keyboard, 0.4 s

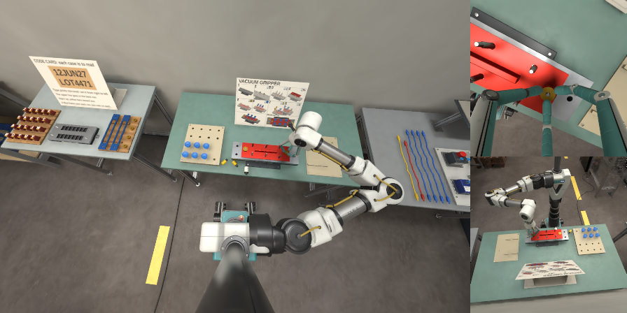R 300 837 353, 0 100 0, 99 0 -14, 21, tips 0 -18 200, 15 9 200, -14 5 199. Base. Camera 955, 0 93 36, 100 1 0

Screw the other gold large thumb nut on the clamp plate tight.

> r2 q41 z18 index 0 1 1 middle 8 3 -1
